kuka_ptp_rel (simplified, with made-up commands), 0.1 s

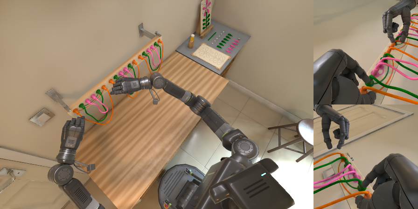R joints 67 26 -33 81 94 -40 -59, 645 -63 462, 71 52 -48, 0 67 74, 9, tips 16 30 124, 15 64 126, 7 44 74, -10 41 66, -21 39 60. L joints 64 27 -21 77 97 -51 -67, 649 134 461, 71 -53 -47, 0 67 -74, 8, tips 15 -30 124, 15 -63 125, 6 -43 74, -10 -41 66, -22 -39 59. Torso joints 334. Base. Camera 208 109 1100, 32 -35 -88, -77 -64 -2

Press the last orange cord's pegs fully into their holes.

R: GRIP(8.9)
L: PTP_REL {A1 0.43, A2 -0.45, A3 -0.01, A4 -1.11, A5 0.13, A6 -0.17, A7 -0.74}
L: GRIP(8.4)
